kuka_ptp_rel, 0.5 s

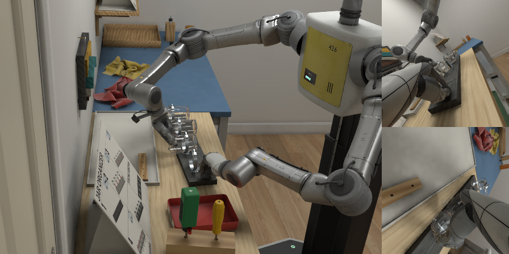R joints 57 53 -72 71 -94 99 -64, 529 -294 64, -44 47 -77, -22 -88 -42, 39, tips 12 13 134, 18 87 135, 7 48 68, -11 47 60. L joints 39 35 -74 108 70 -19 -26, 472 -85 32, 3 -48 -88, -5 88 -48, 0, tips 20 -55 131, 24 -63 137, 6 -48 131, -11 -55 131. Torso joints 817. Camera 1207 1177 968, -41 -79 -46, -90 43 6

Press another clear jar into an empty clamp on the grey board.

R: PTP_REL {A1 -1.48, A2 1.79, A3 -0.02, A4 5.57, A5 0.62, A6 -0.23, A7 3.54}
R: GRIP(23.3)
L: PTP_REL {A1 0.06, A2 -0.01, A3 -0.03, A4 -0.05, A5 0.12, A6 0.03, A7 -0.06}
L: GRIP(0.2)
